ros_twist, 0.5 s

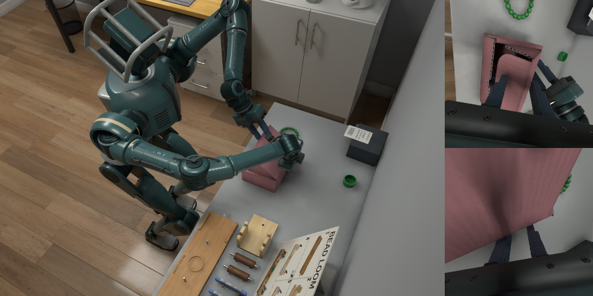R 587 15 56, 1 44 -90, 14 89 43, 28. L 471 34 133, 56 -8 -82, 81 -11 57, 40. Base. Camera 692 -789 1127, -27 57 -78, 93 35 -6

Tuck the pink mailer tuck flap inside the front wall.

right_twist: {linear: {x: 0.000, y: 0.000, z: 0.000}, angular: {x: 0.00, y: 0.00, z: 0.00}}
right_gripper: {position: 0.028}
left_twist: {linear: {x: 0.003, y: 0.000, z: -0.022}, angular: {x: 0.00, y: 0.00, z: 0.00}}
left_gripper: {position: 0.040}
cmd_vel: {linear: {x: 0.000, y: 0.000}, angular: {z: 0.000}}
